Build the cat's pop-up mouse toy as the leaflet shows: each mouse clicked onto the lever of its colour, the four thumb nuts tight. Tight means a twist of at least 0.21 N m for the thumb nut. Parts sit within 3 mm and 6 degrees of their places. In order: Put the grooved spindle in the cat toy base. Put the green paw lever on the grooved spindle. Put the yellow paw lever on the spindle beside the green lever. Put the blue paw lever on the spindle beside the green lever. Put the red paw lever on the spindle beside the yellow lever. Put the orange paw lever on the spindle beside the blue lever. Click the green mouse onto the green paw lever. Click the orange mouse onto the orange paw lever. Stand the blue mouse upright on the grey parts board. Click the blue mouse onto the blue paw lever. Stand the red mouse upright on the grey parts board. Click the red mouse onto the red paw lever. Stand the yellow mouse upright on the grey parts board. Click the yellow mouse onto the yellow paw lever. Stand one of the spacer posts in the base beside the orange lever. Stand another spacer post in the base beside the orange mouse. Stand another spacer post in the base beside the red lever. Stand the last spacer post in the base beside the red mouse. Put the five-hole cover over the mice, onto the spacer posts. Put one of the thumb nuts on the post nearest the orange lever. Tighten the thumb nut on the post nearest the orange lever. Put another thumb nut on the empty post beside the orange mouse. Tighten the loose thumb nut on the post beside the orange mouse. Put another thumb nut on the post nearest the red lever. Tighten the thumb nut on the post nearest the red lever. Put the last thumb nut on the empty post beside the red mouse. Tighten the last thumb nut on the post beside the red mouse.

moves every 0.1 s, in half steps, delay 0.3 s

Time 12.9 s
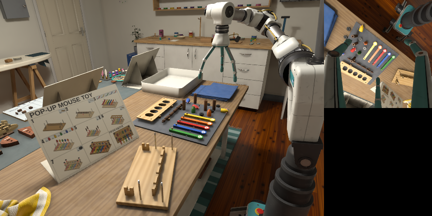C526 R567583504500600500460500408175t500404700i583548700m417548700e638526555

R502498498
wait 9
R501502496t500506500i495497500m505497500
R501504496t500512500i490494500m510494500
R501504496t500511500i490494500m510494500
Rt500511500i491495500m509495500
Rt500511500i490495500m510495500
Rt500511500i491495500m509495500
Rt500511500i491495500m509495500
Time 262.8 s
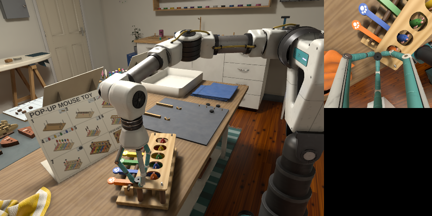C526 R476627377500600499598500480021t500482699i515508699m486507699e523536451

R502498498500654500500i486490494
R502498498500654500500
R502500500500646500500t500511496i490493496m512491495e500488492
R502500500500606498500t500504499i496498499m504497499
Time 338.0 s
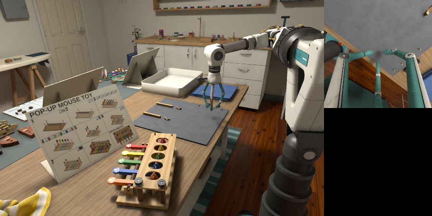C526 R566633520500600500526500597039t500474699i523513699m478513699e652546540

R570520633502424500500e542506475
R560526613502436500500e528504484
R545532585502450500500e514502492
R529528552502468500500e504500498
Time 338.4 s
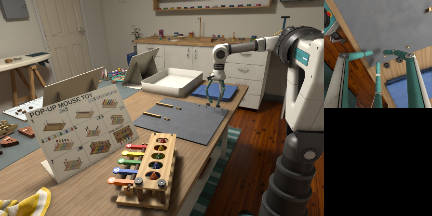C526 R578636543500600499482501598039t500474699i523513699m478513699e666550533

R514516526e498504500
R506504508e500500500
Re500500500
hold
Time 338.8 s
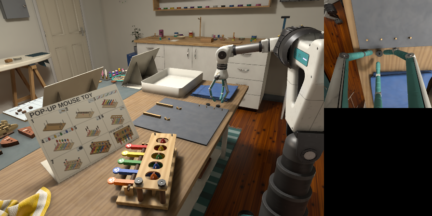C526 R586641559500600499453501588039t500474699i523513699m478513699e669550531

hold
hold
hold
hold
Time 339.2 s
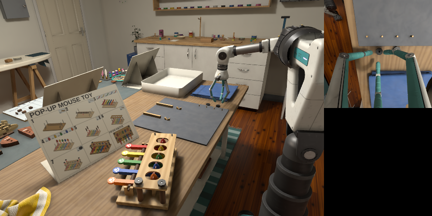C526 R587642560500600500450500587039t500474699i523513699m478513699e669550531

R498496496
hold
hold
R500498498
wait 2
R498514500
R496532502502500498500
R496546502
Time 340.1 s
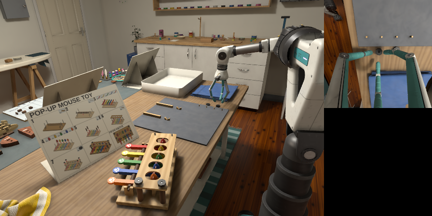C526 R586642560500600500450500587039t500474699i523513699m478513699e669550531

R498550502e482502510
R500536500500500500500
Rt500502500i498500500m502498500
Rt500508500i493497500m507496500
